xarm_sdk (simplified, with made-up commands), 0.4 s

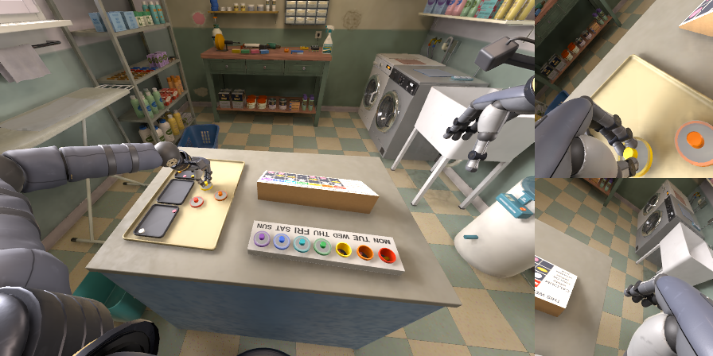R 568 -221 339, 0 0 -100, 100 0 0, 96, tips 15 -12 123, 21 106 124, 4 106 125, -13 107 122, -28 104 102. L 567 443 35, 0 0 -100, -100 0 0, 8, tips 14 -32 124, 24 -55 126, 6 -55 125, -10 -40 60, -21 -39 54. Base. Head 20 42. Camera 129 29 556, 70 25 -67, 34 -94 0
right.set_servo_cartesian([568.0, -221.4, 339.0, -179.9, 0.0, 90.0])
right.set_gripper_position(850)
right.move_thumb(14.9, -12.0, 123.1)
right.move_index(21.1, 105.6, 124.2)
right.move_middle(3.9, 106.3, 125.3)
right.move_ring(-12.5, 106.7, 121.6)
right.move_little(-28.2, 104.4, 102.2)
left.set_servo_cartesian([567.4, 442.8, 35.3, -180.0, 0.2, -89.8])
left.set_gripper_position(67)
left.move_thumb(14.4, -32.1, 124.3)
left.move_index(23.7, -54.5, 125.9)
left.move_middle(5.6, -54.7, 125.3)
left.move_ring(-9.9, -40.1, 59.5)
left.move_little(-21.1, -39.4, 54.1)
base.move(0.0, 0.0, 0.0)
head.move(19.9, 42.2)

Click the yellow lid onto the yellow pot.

right.set_servo_cartesian([567.6, -221.7, 339.2, -179.9, 0.0, 90.0])
left.set_servo_cartesian([561.6, 414.4, 95.0, -179.8, 0.1, -90.3])
left.set_gripper_position(0)
left.move_thumb(15.8, -44.2, 120.8)
left.move_index(22.1, -47.6, 123.5)
left.move_middle(5.4, -49.3, 123.3)
left.move_ring(-9.9, -40.7, 57.8)
left.move_little(-21.1, -40.4, 52.5)
base.move(0.1, 0.0, 0.0)
